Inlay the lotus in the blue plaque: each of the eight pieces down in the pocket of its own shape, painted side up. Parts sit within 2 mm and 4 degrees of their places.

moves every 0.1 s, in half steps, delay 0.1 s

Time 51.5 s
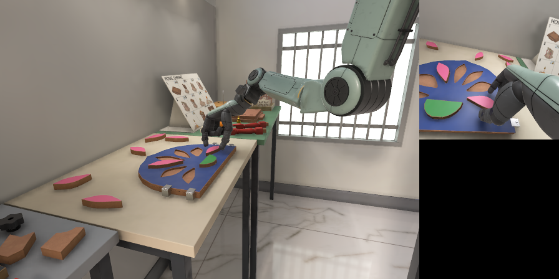C517 R502562454478593471421500561032t519520648i520591650m508552588r487548579e573513376

R462482481500504500500
R433490467500504500500m500500501
R409498453498506501500
R395500448501508502500
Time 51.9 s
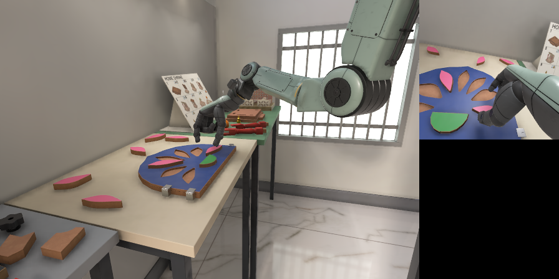C517 R493558449477593471422500563039t519516648i520596650m508553589r487548579e572513374

R387500444501508502500
R385498442501508502500
R387500442501508502500
R387500442501508502500
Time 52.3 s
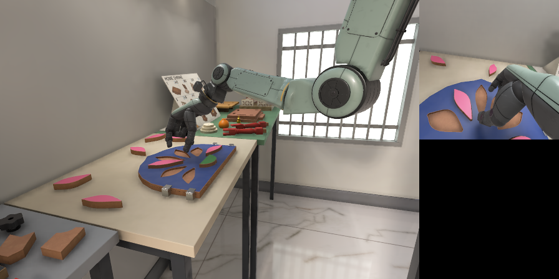C517 R469558437475593472426500567039t519516648i520596650m508552590r487548579e566512373

R385498442501508502500
R385498444501508502500
R385500444501508502500
R385500442501508502500
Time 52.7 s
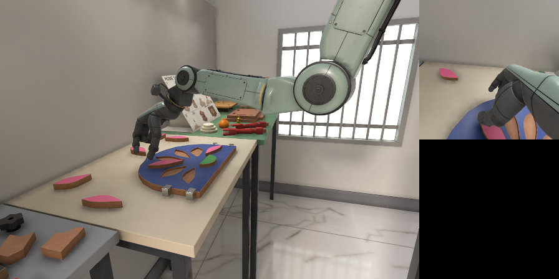C517 R444558425474593474430500571039t519516648i520596650m508552590r487548579e555510373

R385498442500508500500
R387500444500508500500
R391504447501508502500
R405508453501508502500
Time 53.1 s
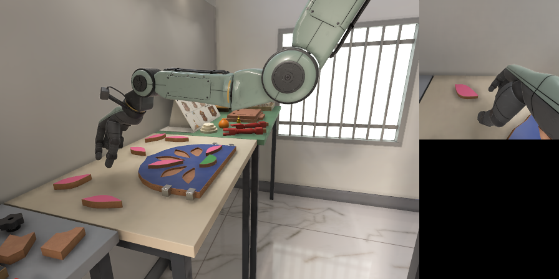C517 R419559412472593475434501575039t519516648i520596650m508552590r487548579e538503373

R425512463501506502500
R453514477
R478514490
R493510498500502500500
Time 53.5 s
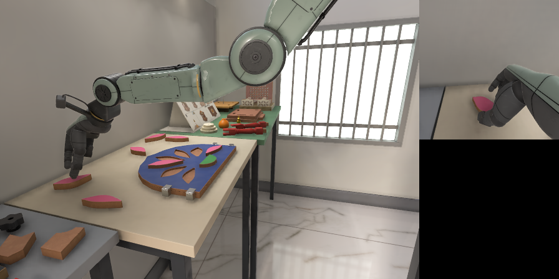C517 R402562403471593476437500578039t519516648i520596650m508552590r487548579e522494372

hold
hold
hold
R501514502t500504500i500497500
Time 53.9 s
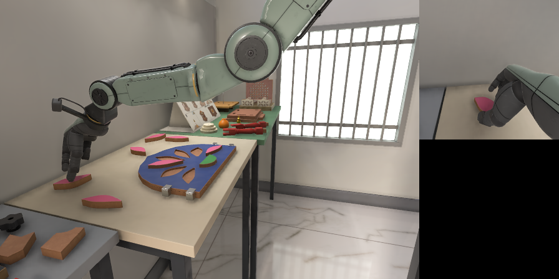C517 R402563403471593477438500578039t519516648i520596650m508552590r487548579e522494372

R499526503t500505500i500495500
R501528502t500505500
R500522500t500504500i500495500
R500514500t500504500i500496500
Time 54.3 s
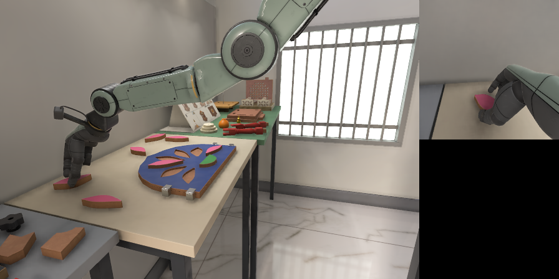C517 R402568403471593477438500578032t519521649i520591650m508552590r487548579e520492373

Ri500496500
Rt500503500i500496500
Rt500504500i500496500
Rt500504500i500496500
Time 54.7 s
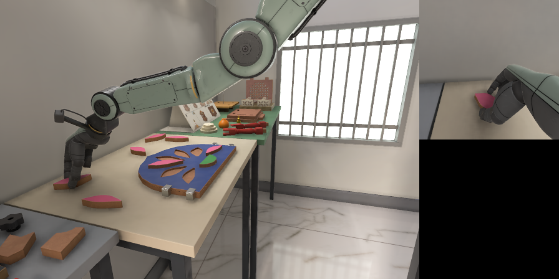C517 R401569403471593477438500578026t519524649i520586650m508552590r487548579e519492373

Rt500504500i500496500
Rt500499500i499500500
Rt500503499i500496499m500500499
Rt501507499i501493499m500500496r500500497
R500496500t501510498i501491498r500500496
R500488500m500500496
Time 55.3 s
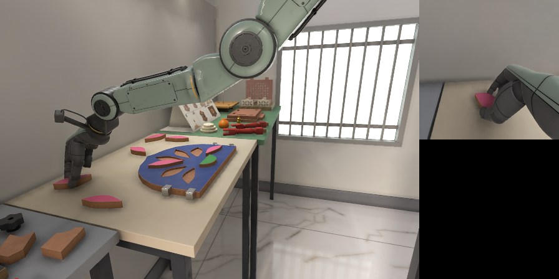C517 R401569403471593477438500578022t520527648i520584650m508552587r487548577e519492373

R500476500t500510498i501490498m500500496r500500497
R502466499m500500496r500500497
R500466500m500500496r500500497
R500474500m500500496r500501497
